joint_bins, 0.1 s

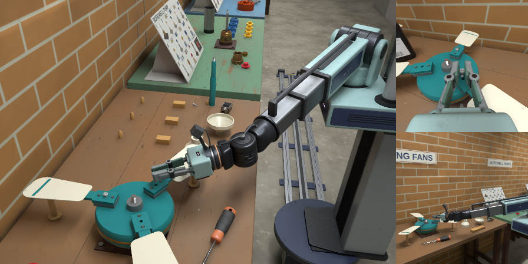R joints -56 80 103 112 -84 -35 -90, 637 624 1015, 92 33 -19, 34 -94 1, 11. Torso joints 683. Base. Camera 449 1321 1601, 11 -83 -54, -99 -14 2

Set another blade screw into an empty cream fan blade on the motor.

128 128 128 128 128 128 128 0 128 128 128 128
